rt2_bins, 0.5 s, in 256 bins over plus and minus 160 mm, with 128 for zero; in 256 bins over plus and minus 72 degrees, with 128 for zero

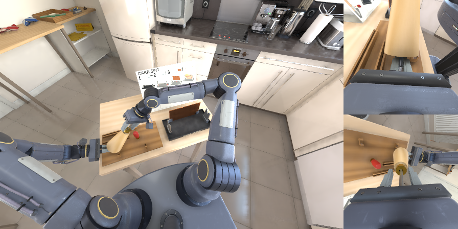R 395 83 948, 1 65 -76, -25 73 63, 43. L 393 211 792, -1 -89 -45, -100 1 0, 9. Base. Camera 42 -24 1474, 55 -20 -81, -34 -94 0

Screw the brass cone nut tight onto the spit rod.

0 128 128 128 127 115 144 166 128 128 128 128 128 128 255 128 128 128
